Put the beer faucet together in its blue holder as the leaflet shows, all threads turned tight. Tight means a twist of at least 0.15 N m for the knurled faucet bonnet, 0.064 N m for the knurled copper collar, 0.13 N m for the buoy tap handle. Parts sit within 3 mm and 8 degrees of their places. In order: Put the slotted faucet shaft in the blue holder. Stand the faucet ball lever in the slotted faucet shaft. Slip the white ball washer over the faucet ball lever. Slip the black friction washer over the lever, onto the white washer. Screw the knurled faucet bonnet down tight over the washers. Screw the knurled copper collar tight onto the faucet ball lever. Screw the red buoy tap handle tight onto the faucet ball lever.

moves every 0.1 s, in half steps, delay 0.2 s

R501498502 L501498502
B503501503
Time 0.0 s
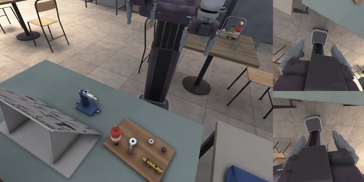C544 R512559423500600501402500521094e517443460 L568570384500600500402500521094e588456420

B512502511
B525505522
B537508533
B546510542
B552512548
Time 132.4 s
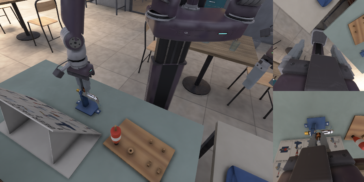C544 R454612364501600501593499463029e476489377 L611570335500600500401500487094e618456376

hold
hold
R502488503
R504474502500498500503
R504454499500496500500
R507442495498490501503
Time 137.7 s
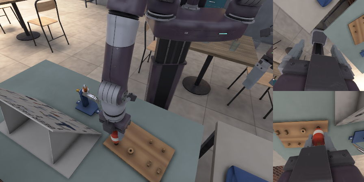C544 R492624317500600501411500546038e504504345 L611570335500600500401500487094e618456376

R502490503
R502478503
R499460503500496500500
R497444507500490500500
R489434515500474500500
R479434526500456500500
R466444538500434500500
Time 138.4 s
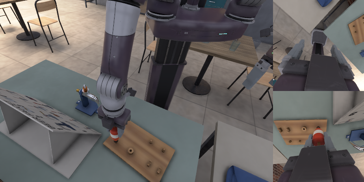C544 R492615318500600501409500541038e504494348 L611570335500600500401500487094e618456376

R457452547500416500500
R450458551500406500500
R450460554501402502500
R450460554501402502500
R451460553501402502500
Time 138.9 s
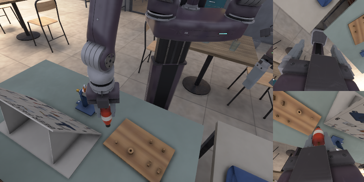C544 R481602329501600500404501472038e497482358 L611570335500600500401500487094e618456376

R451460553501402502500
R450460554501402502500
R450460554500404500500
R451462553502410499500
R456466545501424502500
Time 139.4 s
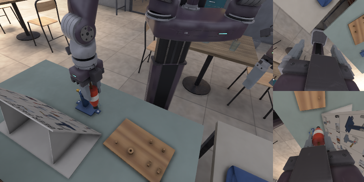C544 R468592342501600500462500407038e491474370 L611570335500600500401500487094e618456376

R464470539501442502500
R476478529501466502500
R488486518500484500500
R496494508
hold
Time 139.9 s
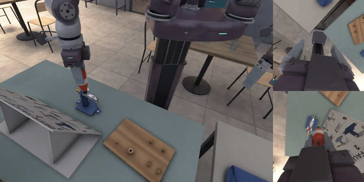C544 R458585352501600501514501401038e488470377 L611570335500600500401500487094e618456376

hold
hold
hold
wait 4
R498496518
R492498535
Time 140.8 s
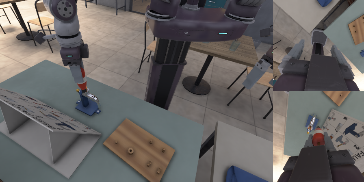C544 R457585352501600501515501401038e488470377 L611570335500600500401500487094e618456376

R489500551
R488502560
R491508547
R495510525501500502500
R501506509
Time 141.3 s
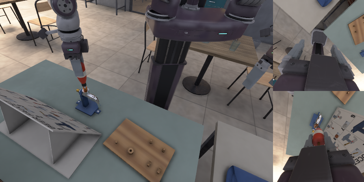C544 R454586363501600500515500401038e485469383 L611570335500600500401500487094e618456376

hold
hold
hold
R501498504
R501502504
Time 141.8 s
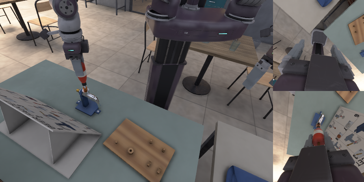C544 R454587364501600501515501401038e485470383 L611570335500600500401500487094e618456376

R501506502
R503506501
R503506501
R502508503
R502508503
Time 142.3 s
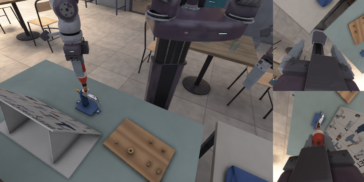C544 R454588364501600501515501401038e484471382 L611570335500600500401500487094e618456376

R501506502
R501506502
hold
R502498503
hold
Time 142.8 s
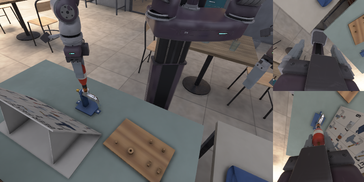C544 R454590364501600501515500401038e483472382 L612570335500600500401500487094e618456376

hold
hold
hold
hold
R502500503
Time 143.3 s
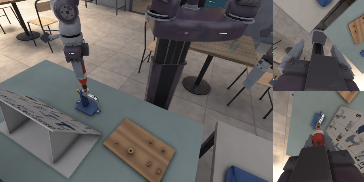C544 R454590364501600500515500401038e484472382 L611570335500600500401500487094e618456376

R502502503500508500500
R502502503500548500500
R502502503500592500500
R502502503502614499500
R501502502502618499500
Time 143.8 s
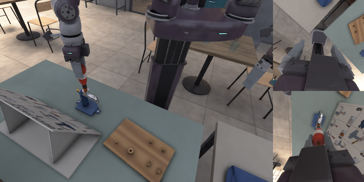C544 R454590364500600500482500402038e483472382 L612570335500600500401500487094e618456376

R502502503500618500500
R502502503500618500500
R502502503500618500500
R501502502500620500500
R501502502500620500500
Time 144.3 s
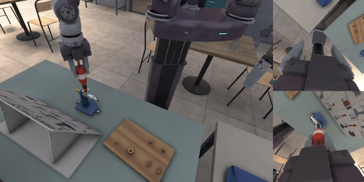C544 R454590364500600500405501469038e483472382 L612570335500600500401500487094e618456376

R501502502500618500500
R501502502500618500500
R501502502500618500500
R502502503500618500500
R502502503500618500500
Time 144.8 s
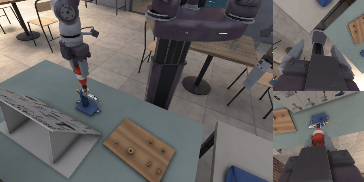C544 R454590364501600501429500570038e483472382 L612570335500600500401500487094e618456376

R502502503500620500500
R502502503500618500500
R502502503500618500500
R502502503500618500500
R502502503500618500500
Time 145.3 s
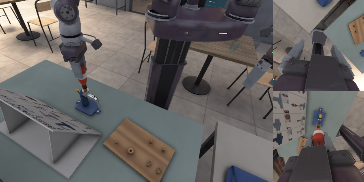C544 R454590364501600500528499596038e483472382 L611570335500600500401500487094e618456376

R502502503500618500500
R502500503500618500500
R502500503500618500500
R501500502502618499500
R502500503502618499500
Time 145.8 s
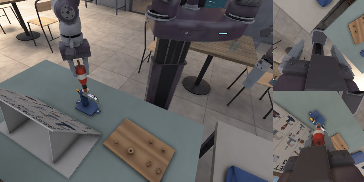C544 R454590364501600500598499521038e483472382 L611570335500600500401500487094e618456376

R502500503501620502500
R502500503501610502500
R502500503500570500500
hold
R502500503500504500500
